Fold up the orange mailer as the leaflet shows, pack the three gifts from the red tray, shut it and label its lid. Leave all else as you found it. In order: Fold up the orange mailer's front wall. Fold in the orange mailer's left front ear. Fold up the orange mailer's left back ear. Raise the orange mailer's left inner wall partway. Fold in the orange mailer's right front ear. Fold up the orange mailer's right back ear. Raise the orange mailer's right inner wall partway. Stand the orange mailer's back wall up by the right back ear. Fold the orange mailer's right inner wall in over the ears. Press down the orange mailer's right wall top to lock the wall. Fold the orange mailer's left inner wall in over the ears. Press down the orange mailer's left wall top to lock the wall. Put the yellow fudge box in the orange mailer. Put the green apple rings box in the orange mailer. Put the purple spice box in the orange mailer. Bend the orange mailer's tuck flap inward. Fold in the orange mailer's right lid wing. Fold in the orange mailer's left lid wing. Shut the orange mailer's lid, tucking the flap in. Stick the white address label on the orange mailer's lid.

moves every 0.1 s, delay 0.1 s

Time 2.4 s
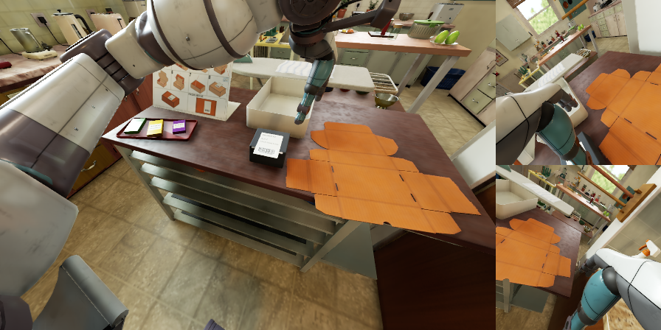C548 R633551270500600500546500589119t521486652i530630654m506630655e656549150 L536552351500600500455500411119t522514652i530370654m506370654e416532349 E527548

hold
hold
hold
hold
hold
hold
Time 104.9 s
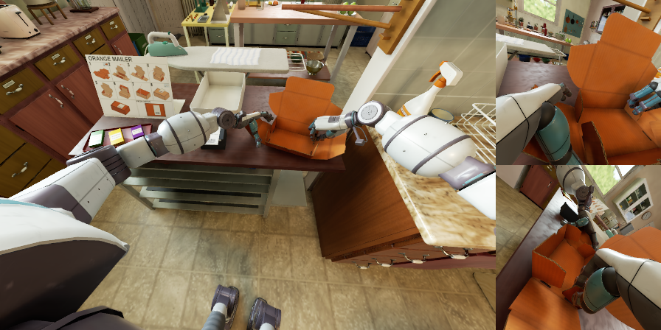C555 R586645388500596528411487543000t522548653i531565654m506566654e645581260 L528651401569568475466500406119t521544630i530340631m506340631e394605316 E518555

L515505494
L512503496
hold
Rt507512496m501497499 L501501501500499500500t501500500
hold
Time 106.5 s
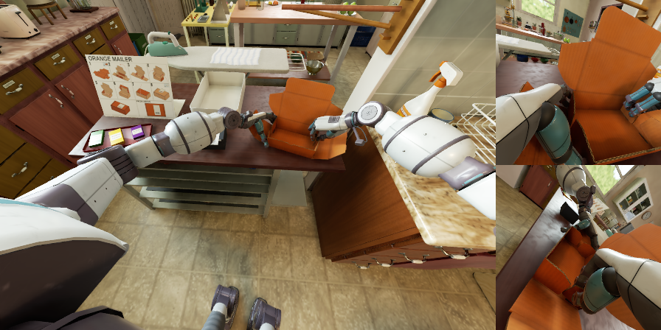C555 R586645388500596527411488543000t522547652i531565654m506566654e645582260 L534650401569568474465500406119t520528643i529346635m506356646e399607317 E518555

L502498502t501505497i500506505m500501500
L501498502t501502499m500502501
Rt506512496m500499499 Lt501498502i500503503
Lt501495502i500503502m501503501
Lt501494503i500504502m501503502
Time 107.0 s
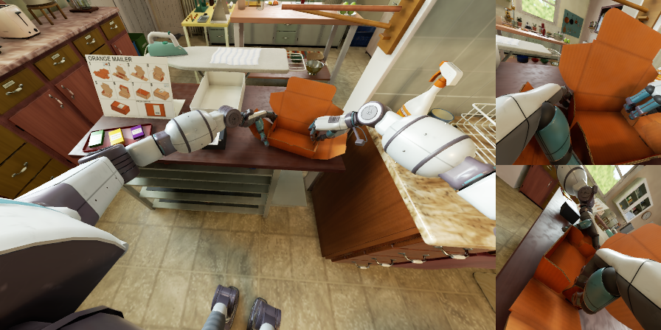C555 R586645388500596527411488543000t522547652i531565654m506565654e644582260 L534649402569568475465500406119t521532642i529352641m505357646e399606318 E518555

Lt501493502i500504502m500504502
Lt500494503i500505503m500504502
L501501500t500494502i500505503m500504502
R500500500500500500500 Lt500494502i501506503m501505502
Lt500493502i501506503m501505502
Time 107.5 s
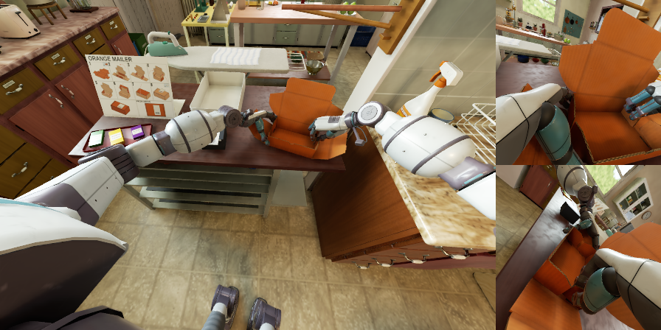C555 R586646388500596527411488543000t522547652i531565654m506566654e645582260 L534649402569568475466500406119t521525645i529356643m505361648e399606318 E518555

Lt499494502i501506503m501505502
Lt498493503i501506504m501505502
R500500500500500500500 Li501507504
Lt498493503m501506502
Lt498492503i501508503
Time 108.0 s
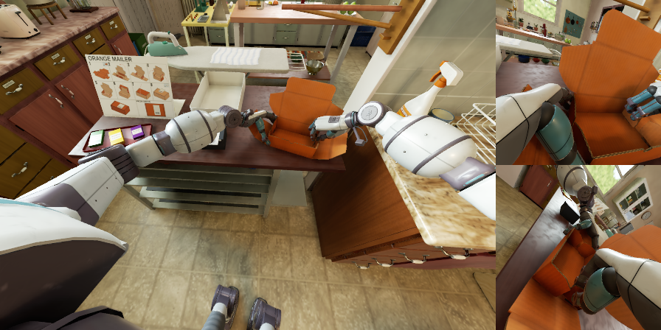C555 R586645387500596528411488543000t522547652i531565654m506566654e645581260 L534649402569568475466500406119t522522646i529357645m505363650e399606318 E518555

Lt498491503i501508504
Rt504511497i498487494m500499500 Lt498490503
Rt502505499i499494498 Lt498494502i501505503m501504502
Rt501500500i501500500m500500499 Lt498497501i501504502m501503502
Rt501500500i501501500m500501500 Lt497499500i501503501m501503501
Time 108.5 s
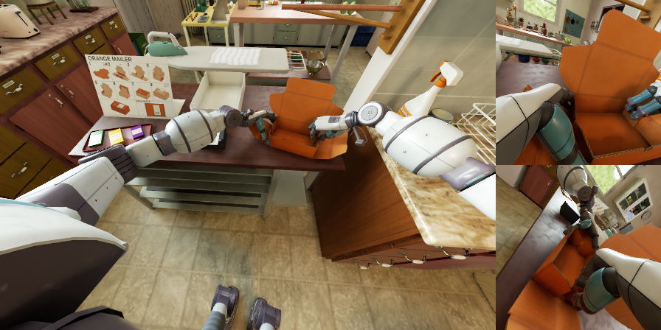C555 R586645387500596528411488544000t522547652i530566654m506566654e645581259 L534649402569568475466500406119t522522647i529357646m505364651e399606318 E518555

Rt500499500m500502500 Lt498500499m501502500
Ri500500499 Lt499501499i500503501
Rt499498499i500501499m500502500 Lt499501499
Rt499495500i500506500m500506500 Lt499501500
Rt499489500i500512500m500511500 Lt499501500m500501501
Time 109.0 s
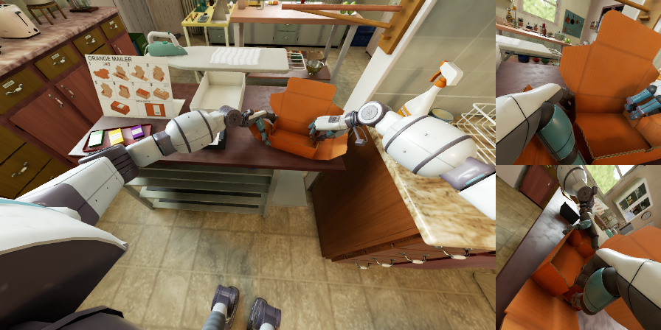C555 R586645387500596528411488543003t523545653i531568654m506568654e645581260 L534649402569568475466500406119t522524645i530357645m506364651e399607318 E518555

Rt499487501i499513501m500513501 Li500502501
Rt500488501i499512501m500513501
Rt500493500i499508500 Lt501500500
Rt500497500
Rt499500500
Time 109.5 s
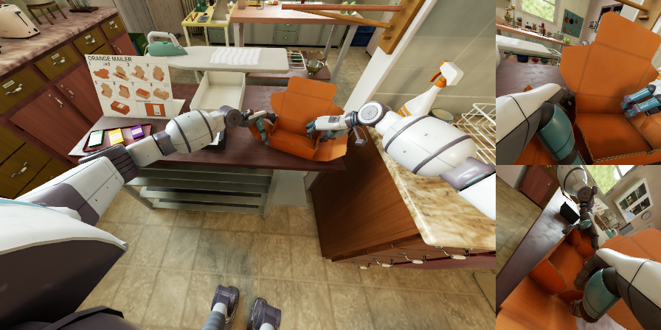C555 R586645387500596528411488543036t522529653i530585655m506585655e645581260 L534649402569568475465500406119t521526645i530356645m506364652e399606318 E518555

Rt500501500
Rt500501500
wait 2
R500500499499499500500
R500494498
R499485498
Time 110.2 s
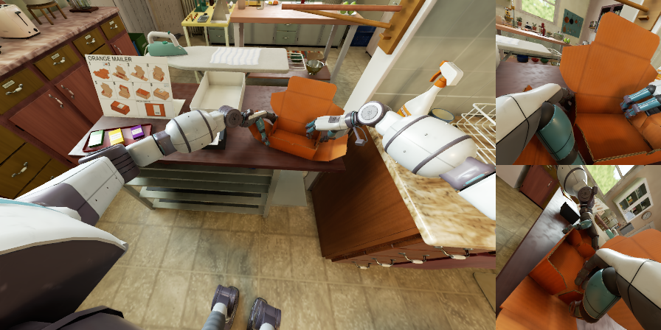C555 R586645387500596527411488543037t521529653i530587654m506586655e645581260 L534649402569568475465500406119t522527645i530356645m506364652e399606318 E518555

R501477495500500501500
R505473492499500502500
R515472486499500504500
R525475480498499506500e516491478
R534480475498498508500e517494472
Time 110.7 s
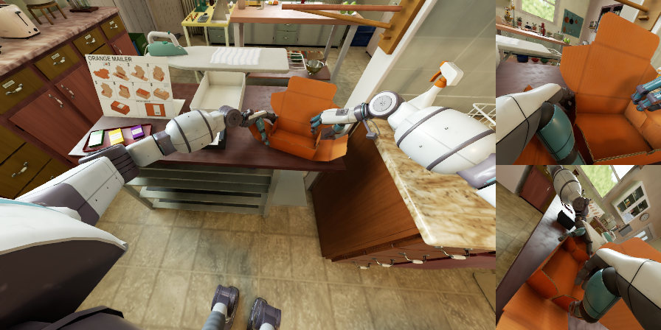C555 R589633383497596526411486543037t521529653i530587654m506586655e649577256 L534649402569568475465500406119t522527645i530356645m506364652e400606318 E518555

R540484473498498510500e515498469
R545490473499499509500e514499468
R547496474499499508500
R547504477500499506500
R545511480501500505500
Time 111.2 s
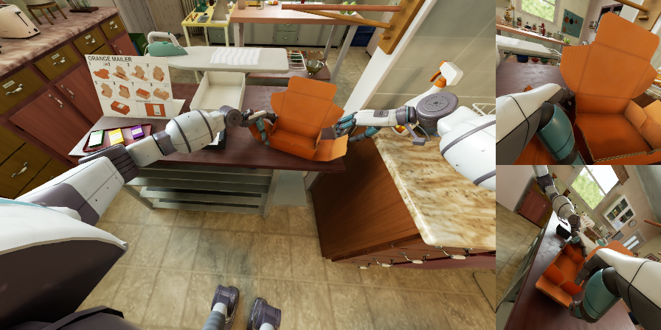C555 R607625371484595525412474541037t521529653i530587654m506586655e657576239 L534649402569568475465500406119t522527645i530356645m506364652e399606318 E518555

R537521483501500504500e503506483
R527530488
R514536495501500502500
R501542500501500503500
R495533501
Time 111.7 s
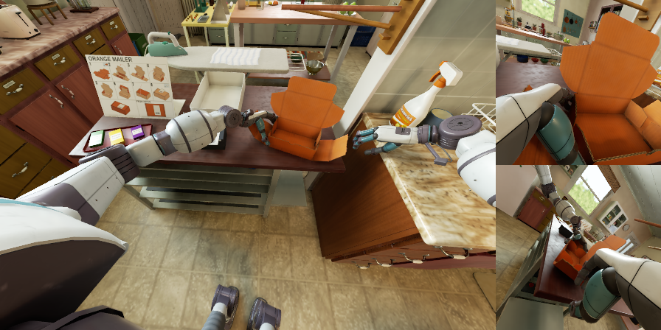C555 R626637362475593527415466540037t521529653i530587654m506586655e657581232 L534650402569568475465500406119t522527645i530356645m506364652e399606318 E518555

R497515501
hold
hold
hold
hold
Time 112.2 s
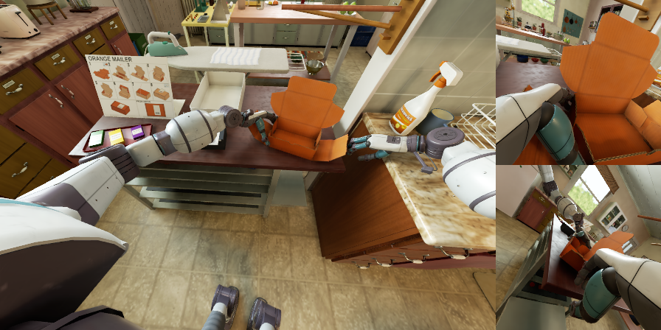C555 R625645362474593527415464539037t521529653i530587654m506586655e655586233 L534650402569568475465500406119t522527645i530356645m506364652e400606318 E518555

hold
R499498499
R498497497
hold
hold
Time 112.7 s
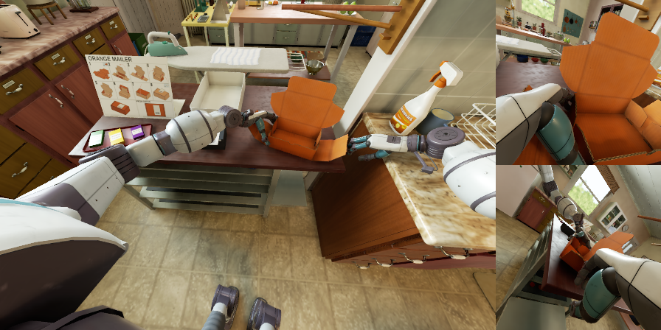C555 R625645362474593527415464539037t521529653i530587654m506586655e656586232 L534650402569568475465500406119t522527645i530356645m506364652e399606318 E518555

hold
R490498502501501502500e501499499
R479496503502501504500e500501498
R474495503502501504500
R474495503502501504500
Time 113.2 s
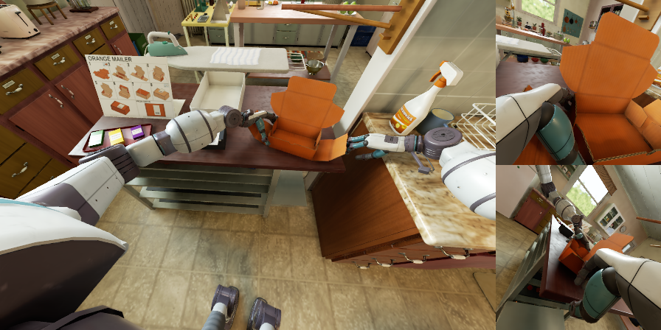C555 R622644362472592528416462540037t521529653i530587654m506586655e656586231 L534650402569568475465500406119t522527645i530356645m506364652e399606318 E518555

R475494505502500505500m499501500
R477493507502500505500
R477491509502500505500
R478490510502500504500e497503507
R478489510502500503500e498500508
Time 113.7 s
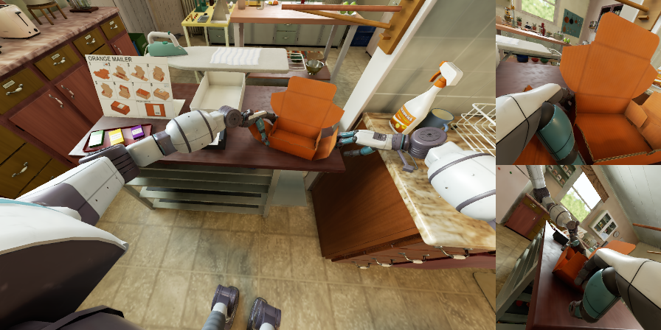C555 R607640366464588532421453539037t521529653i530587654m505587655e654590232 L534650402569568475465500406119t522527645i530356645m506364652e399606318 E518555

R478489510
R477490510500500500500
R477491511500500498500
R476493511499500497500
R475495511498500495500i500502501
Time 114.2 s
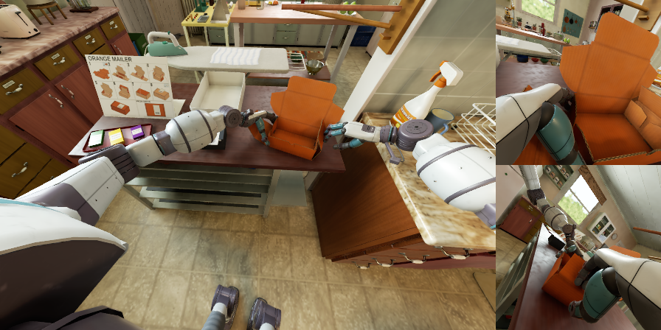C555 R595634371463587533421452538036t521529653i530585654m505587655e652589238 L534649402569568475465500406119t521527645i530356645m506364652e399606318 E518555

R476499511497500493500e498487520
R478502511496500491500i500504501
R483507511495500491500i500504501
R488509510496500491500i501503501
R495506506498500494500i501502501
